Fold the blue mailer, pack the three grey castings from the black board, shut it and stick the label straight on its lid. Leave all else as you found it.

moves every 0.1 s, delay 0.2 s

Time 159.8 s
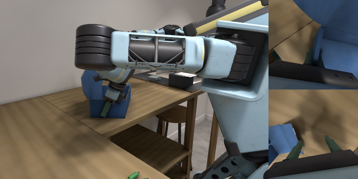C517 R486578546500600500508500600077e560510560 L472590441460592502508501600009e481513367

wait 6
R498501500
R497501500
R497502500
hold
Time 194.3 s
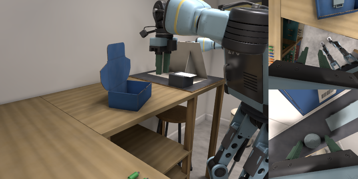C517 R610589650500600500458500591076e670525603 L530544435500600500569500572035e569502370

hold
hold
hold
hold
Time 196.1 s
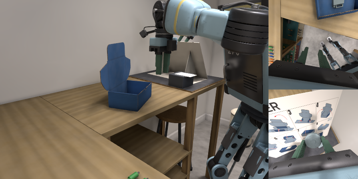C517 R590530636448585496451474583052e673524602 L530544435500600500569500572035e569502370

R477467448492492497500e484471512
R479475441491491497500e483477510
R481482437489491495500e477484510
R483487435488491492500e471487510
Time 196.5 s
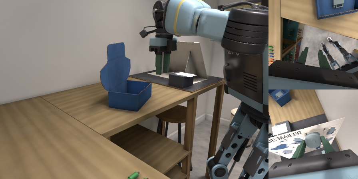C517 R579512619452586483442483579052e664511609 L530544435500600500569500572035e569502370

R485490434488490490500e465488510
R486492434489490488500e459489510
R487494434491490487500
R487497434493490486500
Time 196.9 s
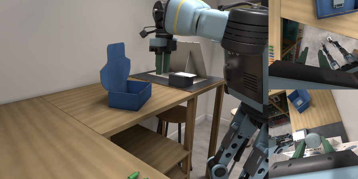C517 R571505591466586463430503572052e652504613 L530544435500600500569500572035e569503370

R486499435495491486500
R485500435497491488500
R485502436499492489500
R484504437500493491500
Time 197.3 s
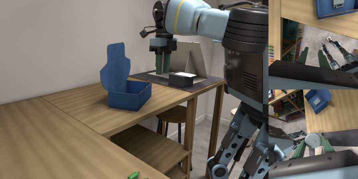C517 R566504562490587451424525560052e630498616 L530544435500600500569500572035e569502370

R483506438500493493500
R481509439500493495500e440494475
R478512440501493496500e443493470
R476515442501494498500e447495466
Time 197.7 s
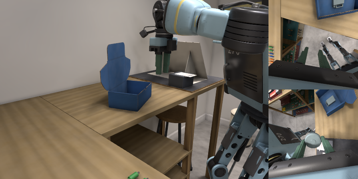C517 R559505535509587451422537551052e602495610 L530544435500600500569500572035e569502370

R473518444500495500500
R470526449500495501500
R466531455499496502500
R462539466499496503500
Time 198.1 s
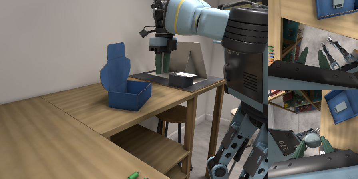C517 R549512509518587453419540543052e578493595 L530544435500600500569500572035e569502370

R459546477501496505500e479515475
R456551491510496509500e481508474
R456554504520496513500e482503471
R457555514526495514500e483500470
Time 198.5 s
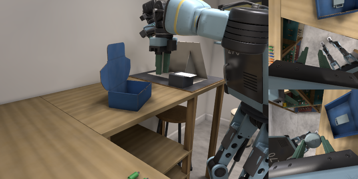C517 R534528493518587455415537538052e564499581 L530544435500600500569500572035e569502370

R459555521527495512500
R463556526522496509500
R468550526514496506500
R481532518507497503500
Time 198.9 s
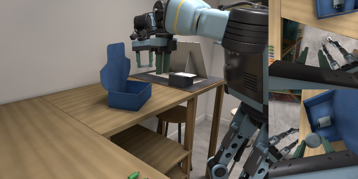C517 R516552496505599487408510539052e556500568 L530544435500600500569500572035e569503370

R493511509
hold
hold
hold
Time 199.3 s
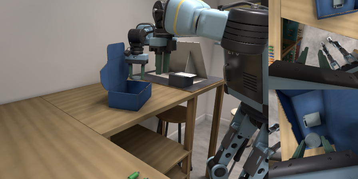C517 R508566503500600500406500535052e555505564 L530544435500600500569500572035e569503370

hold
R499501501
R499500501
hold
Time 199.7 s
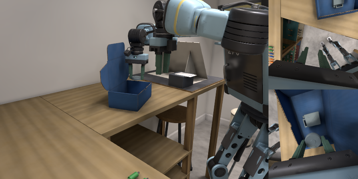C517 R508566503500600500406500535052e555505564 L530544435500600500569500572035e569503370

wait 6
R500500499
R501500499
hold
hold
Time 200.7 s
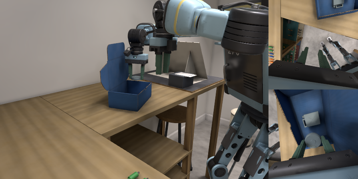C517 R507566503500600500406500535052e555505564 L530544435500600500569500572035e569503370

hold
R501515501
R502530501e501512500
R502537501e501515499
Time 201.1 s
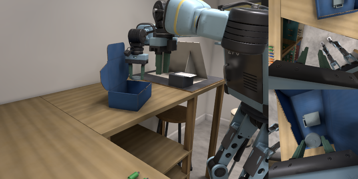C517 R508567503500600500406500535052e555505564 L530544435500600500569500572035e569503370

R500534500e501515497
R500532500e501515496
R500527500e501513496
R500521500e501510497
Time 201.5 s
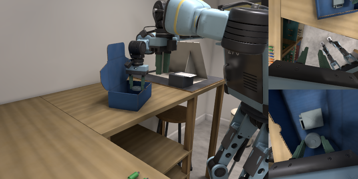C517 R508582504500600500407500535052e555511563 L530544435500600500569500572035e569502370

R500515500e500507498
R500508500
hold
hold
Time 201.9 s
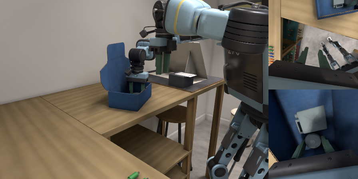C517 R509591504500600500406500535052e556516562 L530544435500600500569500572035e569502370

hold
R500500500500500500536
hold
hold
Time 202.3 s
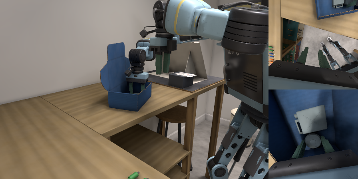C517 R508591504500600500406500535054e555516562 L530544435500600500569500572035e569502370

hold
R500499500
R500490500
R500478500
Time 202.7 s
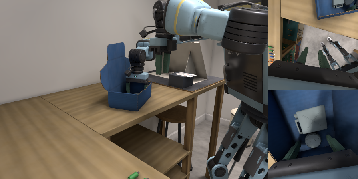C517 R508590504500600500406500535088e555516562 L530544435500600500569500572035e569503370

R500465500
R502455501
R507445505500501502500e504472515
R514440510500502505500e509468523
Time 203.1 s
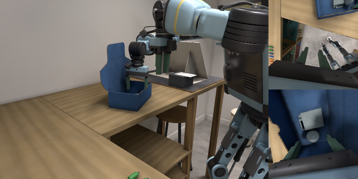C517 R508579504500600500406500535088e555512563 L530544435500600500569500572035e569503370

R520438515500502508500e514469529
R523440518501502509500e517472531
R525442521501502509500e520474531
R526442522500502510500e524475530
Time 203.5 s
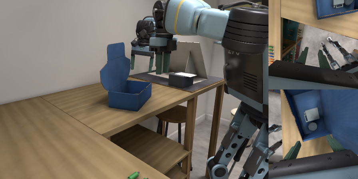C517 R515553509490600500408491538088e559499573 L530544435500600500569500572035e569502370

R528442524500502510500e527477530
R529444526500503511500e529479529
R529448529499503511500
R528448532499502512500
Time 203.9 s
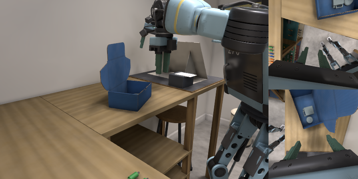C517 R526527519475597501412476540088e569488586 L530544435500600500569500572035e569502370

R529451536499502512500
R530454540498503512500
R529460546498503513500
R527467551497503513500
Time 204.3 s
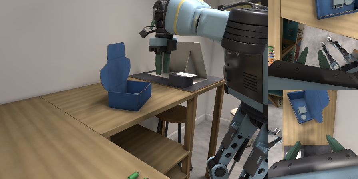C517 R539506533457590501419461544088e585483599 L530544435500600500569500572035e569503370

R526475556497503512500
R524481560498503511500
R522489563499503509500
R521495565500504507500
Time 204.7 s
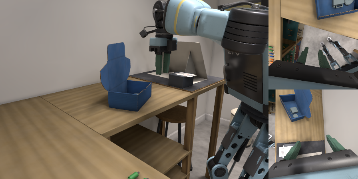C517 R551492556440580499430448549088e609490612 L530544435500600500569500572035e569503370

R519500566501504504500e551532502
R518504567503505502500e541532498
R518508567505506500500
R518513566506506498500
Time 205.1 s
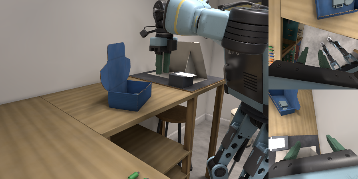C517 R560490584433574503438442553088e635504616 L531544435500600500569500572035e569502370

R518518565507507496500
R520523564509508494500e533506491
R521529561509509491500e531504491
R522536557509510488500e525504492
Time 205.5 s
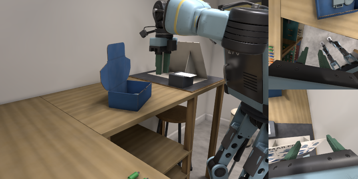C517 R568497613437576515441439553088e650513613 L530544435500600500569500572035e569502370

R521544551507509487500e521503492
R521551545504508485500e518501493
R519556540499507484500e510499496
R517556537495506485500e504496499
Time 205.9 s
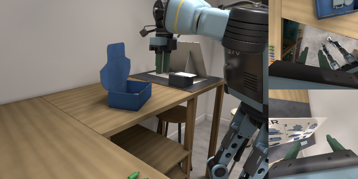C517 R578514637454583531437445554088e662515609 L530544435500600500569500572035e569502370

R514560534491505485500e497495502
R512560531488505485500e488494506
R511560530486504485500e479494509
R510561528485503486500e472493511
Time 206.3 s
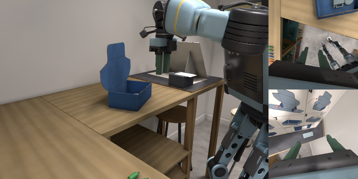C517 R585539652476594525431466564088e665514608 L530544435500600500569500572035e569503370

R507563524486503487500e466495511
R505558519488503489500e463496510
R503536511493502494500
R500512504
